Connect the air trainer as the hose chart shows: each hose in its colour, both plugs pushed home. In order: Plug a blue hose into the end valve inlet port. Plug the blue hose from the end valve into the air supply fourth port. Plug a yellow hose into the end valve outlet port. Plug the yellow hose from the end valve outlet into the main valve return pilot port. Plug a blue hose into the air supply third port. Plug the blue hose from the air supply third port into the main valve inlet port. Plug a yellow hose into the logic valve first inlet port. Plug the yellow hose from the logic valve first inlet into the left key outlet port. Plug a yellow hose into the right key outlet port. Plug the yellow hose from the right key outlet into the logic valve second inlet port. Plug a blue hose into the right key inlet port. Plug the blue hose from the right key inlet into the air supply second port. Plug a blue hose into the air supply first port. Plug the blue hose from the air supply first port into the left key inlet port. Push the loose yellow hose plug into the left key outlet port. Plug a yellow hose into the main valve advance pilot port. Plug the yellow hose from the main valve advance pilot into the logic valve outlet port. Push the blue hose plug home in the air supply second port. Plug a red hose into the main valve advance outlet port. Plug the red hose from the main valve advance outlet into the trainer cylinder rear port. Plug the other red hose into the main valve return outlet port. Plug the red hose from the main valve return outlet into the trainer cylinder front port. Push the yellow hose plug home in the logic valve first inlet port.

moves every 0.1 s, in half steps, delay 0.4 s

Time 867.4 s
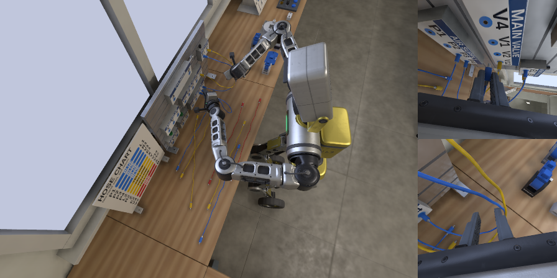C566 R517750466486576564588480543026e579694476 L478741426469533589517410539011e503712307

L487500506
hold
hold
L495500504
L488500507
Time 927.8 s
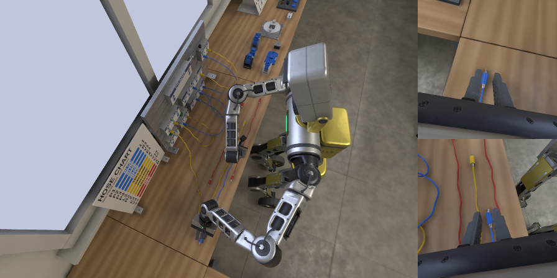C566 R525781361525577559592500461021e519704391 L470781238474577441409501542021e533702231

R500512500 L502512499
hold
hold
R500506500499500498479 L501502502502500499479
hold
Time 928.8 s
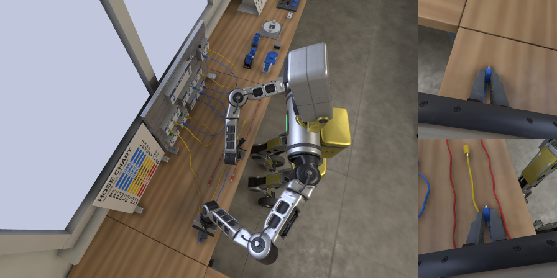C566 R524788360526577559591501458011e519709389 L470788238473577442409500541012e530704233

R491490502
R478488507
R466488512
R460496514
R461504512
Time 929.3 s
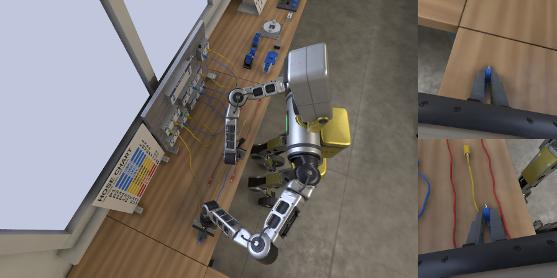C566 R524787361526577558591500459011e519708389 L470788238473576441409500541011e530705233

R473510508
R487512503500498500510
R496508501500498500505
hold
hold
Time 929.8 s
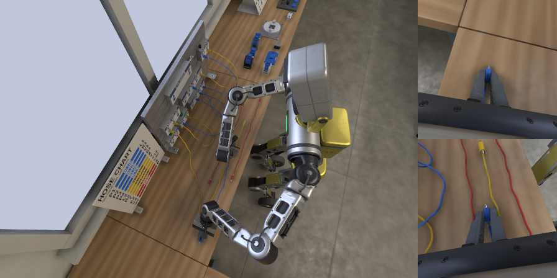C566 R515786364527577558591500458012e519707391 L470788238473576441409500541011e530705233

R500502500
R500504500
R500508500
hold
hold
hold
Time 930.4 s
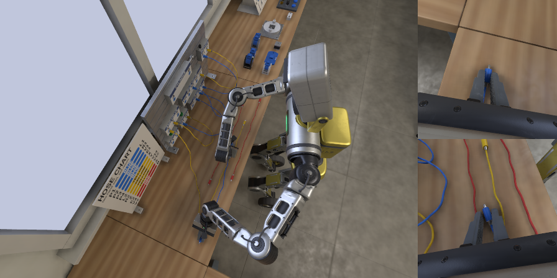C566 R514788364526577558591500459017e519709391 L470788238473576441409500541011e530705233

R500504500500500500483
hold
hold
hold
hold
hold
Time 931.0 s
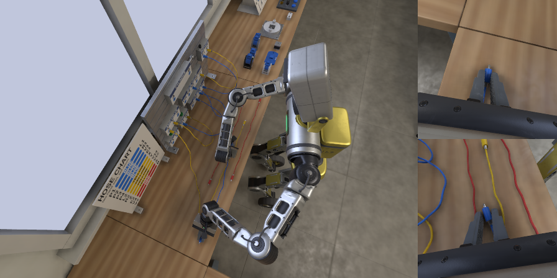C566 R514788364526577559591500459015e519709390 L470788238473576441409500541011e530705233

R500492497 L501486507501502502500
R496478495499496498500 L505470519503506500500
R488460501500484497500 L511452543506518501500
R485452507502474493500 L516448566508528504500
R483452514502472493500 L520458586509534505500
R479458522503472495500 L523474597511536504500
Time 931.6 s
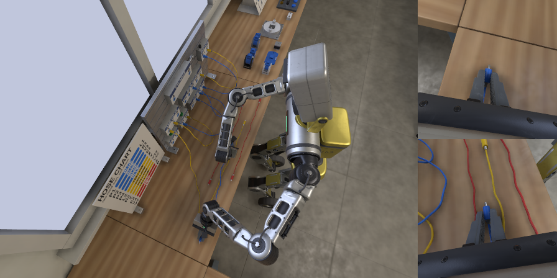C566 R514787363526577558591500459011e519709390 L470786239472577442410499543011e531704233

R478466527503472495500 L525486603511536504500
R478472527502474493500 L522492605511536504500e483496508
R476474531502474493500 L517496606511536504500e471496518
R476476534502472493500 L511498608510536503500e466496524
R474478538503470495500 L505498610511536501500e461500528
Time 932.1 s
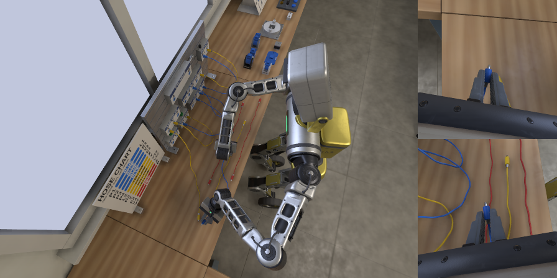C566 R509775367515575565598495482011e519700392 L475776261455580459426492566011e537701229

R474480541505470493500 L498496611512536503500e458500533
R472486542504470492500 L493498610511538504500e456500537
R472490542502470493500 L487496610511538504500e457502542
R471492543502468493500 L481496609511536504500e458500541
R470494546502468493500 L477496607511536504500e459502545
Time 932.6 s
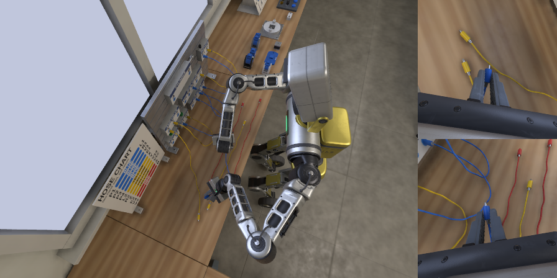C566 R502768376501572569599489509011e518693398 L478775291443581485452482586011e529701234

R467498549502466493500 L472496606512536506500e463500544
R466502550504464492500 L468496602512536503500
R466504550504464492500 L465494591511534504500
R466506550504464492500 L462496581511530504500
R466510550504464492500 L459496571510528503500
